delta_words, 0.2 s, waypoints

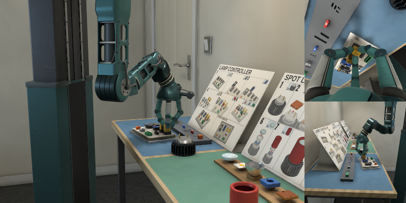R 57 319 1347, -4 100 -1, -91 -4 -42, 17, tips 0 -15 151, 15 9 151, -15 9 151. Base. Camera 378, 0 17 99, 100 1 0

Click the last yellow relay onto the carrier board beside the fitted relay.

R left 1 up 5 tipaway 0 close 1t500500500i500500499m500501500 B500500500
